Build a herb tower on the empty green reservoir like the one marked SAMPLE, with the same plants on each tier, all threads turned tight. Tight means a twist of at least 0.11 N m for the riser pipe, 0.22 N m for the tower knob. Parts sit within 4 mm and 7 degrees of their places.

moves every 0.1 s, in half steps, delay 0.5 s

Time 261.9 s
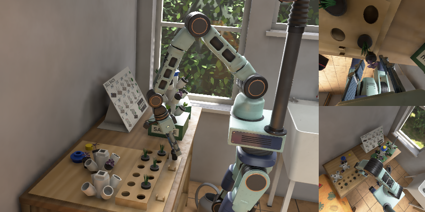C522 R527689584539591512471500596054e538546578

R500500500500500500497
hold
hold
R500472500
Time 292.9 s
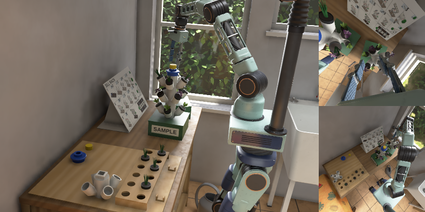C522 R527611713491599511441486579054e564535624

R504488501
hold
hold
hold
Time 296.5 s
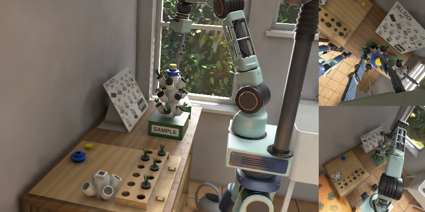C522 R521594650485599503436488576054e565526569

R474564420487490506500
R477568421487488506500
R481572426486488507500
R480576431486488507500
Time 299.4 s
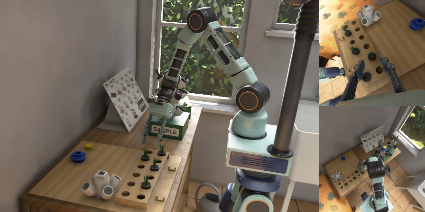C522 R496677574473582449412500547054e541542578

hold
R500498500
hold
R500500500500500500483
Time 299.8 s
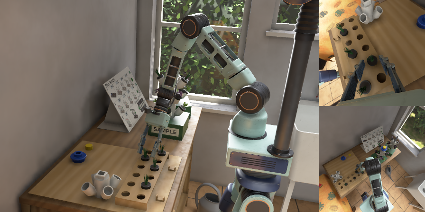C522 R494685569473582449412500547054e536548579

hold
hold
hold
hold
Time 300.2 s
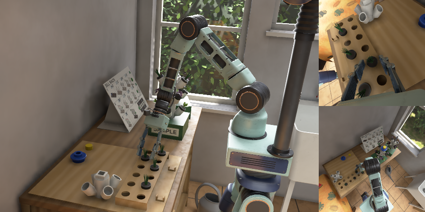C522 R493688568473582449412500547054e535549579

hold
hold
R500500500500500500497
hold
R500500500500500500496
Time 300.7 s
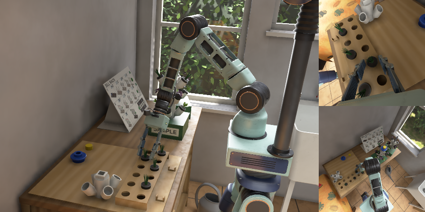C522 R493688568473582449412500547044e535549579

R500500500500500500508
hold
hold
hold
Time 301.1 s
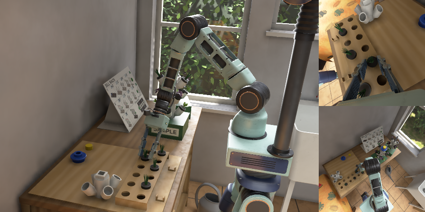C522 R493688568473582449412500547038e535549579

hold
R500470500
R497440497
R481432488496504495500
R459442474490506489500
R434460462485508482500
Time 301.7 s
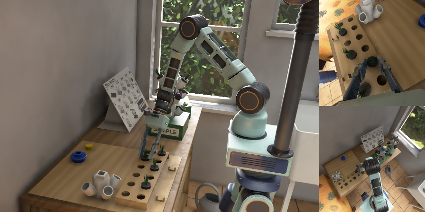C522 R493688568473582449412500547038e535549579

R416478449482512479500
R407492441478514478500e443546477
R406498442476516481500
R404502442474516481500
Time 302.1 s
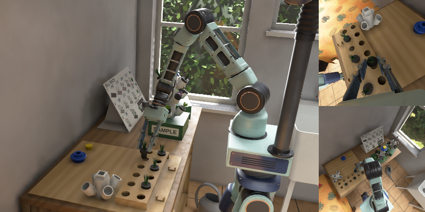C522 R490676566474582448413503549038e539543574

R404504442474516481500
R404508442473516484500
R406512444474516486500
R420514452475514490500
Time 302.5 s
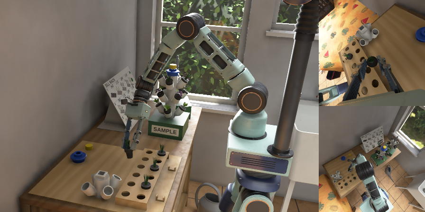C522 R472672555483577439419525553038e531547568

R436514463480512492500
R464508481488510496500
hold
hold
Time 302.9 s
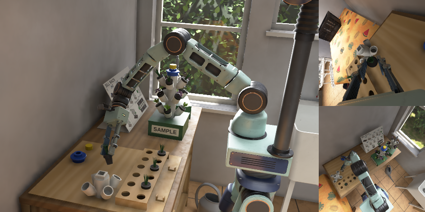C522 R452673543487567427430546555038e519562567

R501498502501500502500
R500500500
hold
hold
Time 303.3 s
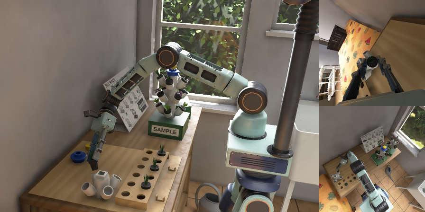C522 R441675536486559420436556553038e513576568

R504514492
R507526485498500501500
R512534479e493512492
R510532482
R509526484
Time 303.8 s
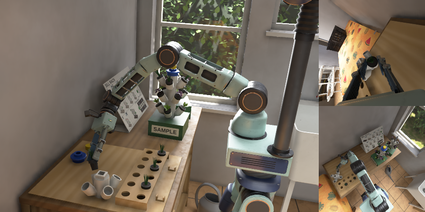C522 R441675536484559421436556553038e513575568

R507518489
R505508496
R502504499500500500516
hold
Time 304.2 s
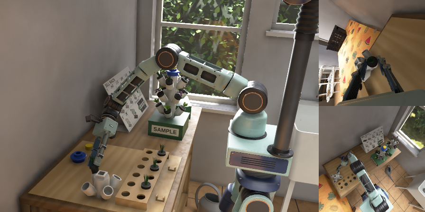C522 R443680533484558420436556553038e512577567

hold
hold
hold
hold
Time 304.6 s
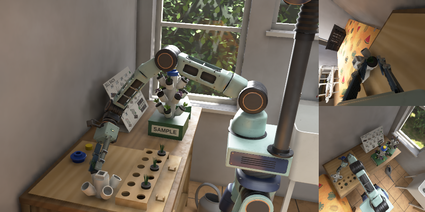C522 R444684531484558420436556553038e511579567

R504482524
R509466545
R515456556502500499500
R520456550506500498500
R535460528514502497500
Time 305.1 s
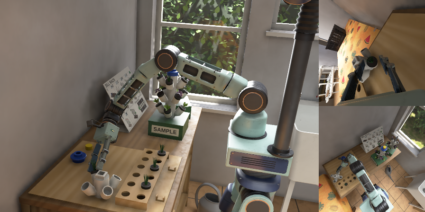C522 R444684531484558420436556553054e511579567

R554464502523502494500
R565470475533502491500e542398426
R569476461537502491500e549400409
R569482455539502491500
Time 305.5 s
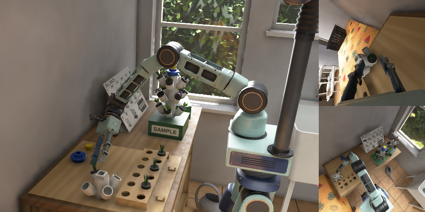C522 R446678539484558420436556553054e514575570

R569486455538502489500
R568492453537502489500
R568496453538502489500
R567502455538502489500
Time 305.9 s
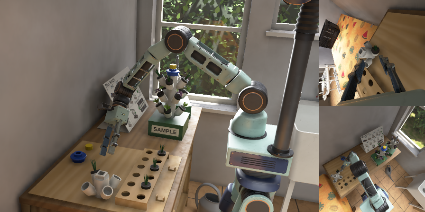C522 R456670541485571431440548563054e521557562

R568506453538502489500
R567512455538502489500
R565518456537502489500
R555520462533502491500
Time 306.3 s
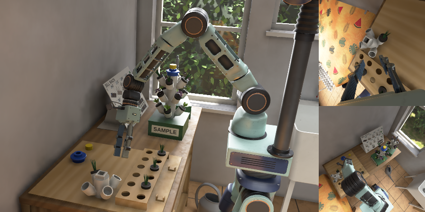C522 R469667532488586451444535575054e534539544

R541518473525502491500
R524512485515500495500
hold
hold
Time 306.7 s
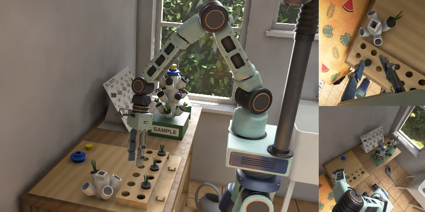C522 R486668521495598481448514584054e545533526

hold
hold
R502524499e484514491
R502550499e468526486
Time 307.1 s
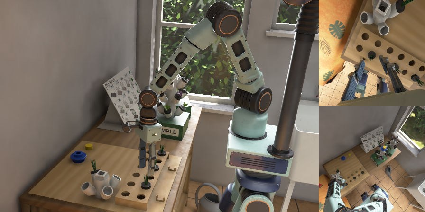C522 R495671515500600499449501586054e550534512

R500562500500502500500e458532489
R500562500e458534494
R500550500e465528497
R500534500e476520498
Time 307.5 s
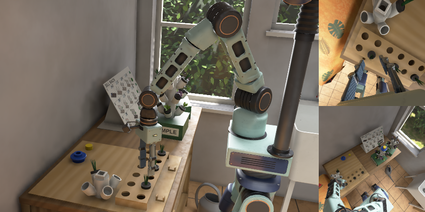C522 R495672515501600500449500586054e550534512

R500516500e487510500
Re496504501
hold
R501498502500500500483
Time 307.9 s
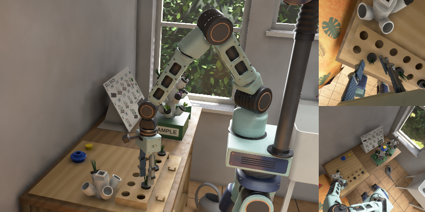C522 R496682515501600500450500586054e542540509

hold
R500500500
hold
R500500500500500500497
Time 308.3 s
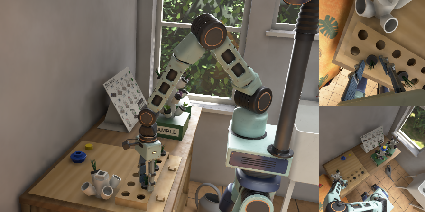C522 R496689515501600500449500586054e539543509

hold
hold
R500472500
R497442499
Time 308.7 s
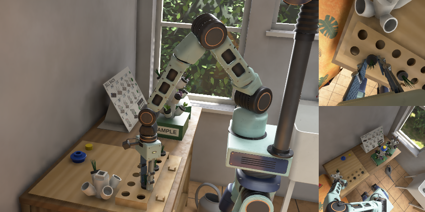C522 R496688515501600500449500586038e539543509

R497422491503500501500
R493416479510504503500
R484416461521506505500
R478420448528508507500e570502427
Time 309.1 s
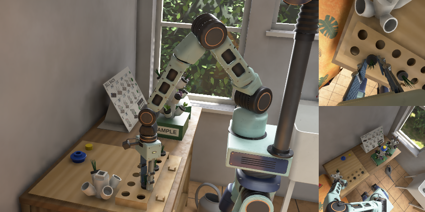C522 R496688515501600500449500586038e539543509

R466438440533508510500
R456460439536506513500
R442492444535502515500
R434520449534498518500
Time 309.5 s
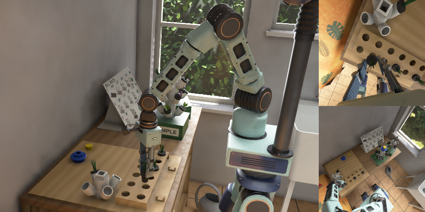C522 R495671512499600505451496587038e551535508

R428550457530492519500
R427566466526490521500
R440564479519490517500
R454554484511490513500
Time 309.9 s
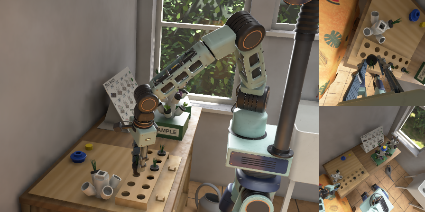C522 R486659500492595529457471585038e562539491

R476532491505494509500
hold
hold
R500500500
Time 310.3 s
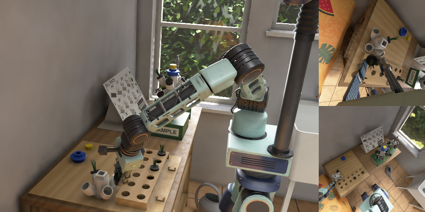C522 R473668492480586546458450576038e560560473

hold
hold
hold
R494512508
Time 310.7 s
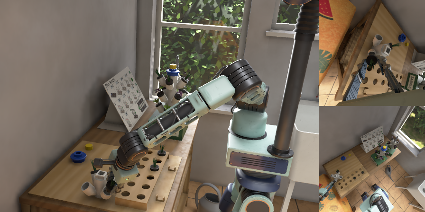C522 R467675490473582551459443571038e558570468

R488526515
R486534520
R488532519
R493524515
R495518510
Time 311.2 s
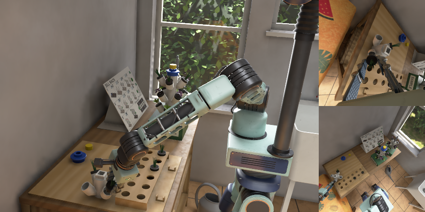C522 R467675490472582550459443571038e558569468

R498510505
R499502503500500500516
R500500500
hold
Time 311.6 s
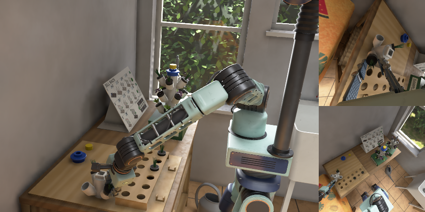C522 R464682494473582550459443571038e554573468

hold
hold
hold
R508476487e518488496
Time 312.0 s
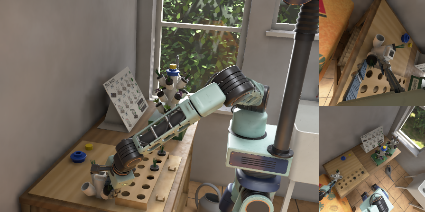C522 R463684495473582550459443571043e553575468

R515454471e530476496
R522440465e534466501
R524440472499500498500e530460507
R533450503494504489500e512446523
R541464539489506481500e492436543
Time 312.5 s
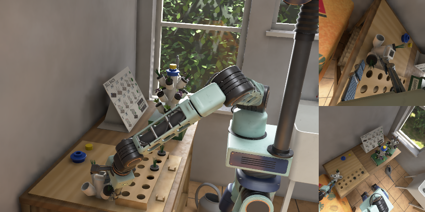C522 R464684495473582550459443571054e553575468

R543484576486508473500e472436559
R546496594485508469500e457442570
R545502599484510467500e449452573
R548504600484510467500e448460575
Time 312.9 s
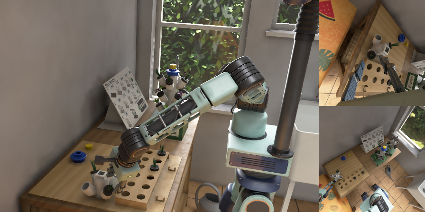C522 R469671489473583549458444571054e560568468

R547506598484510467500e447472573
R546508601482510468500e445482574
R545508599482508468500
R544508595485508469500
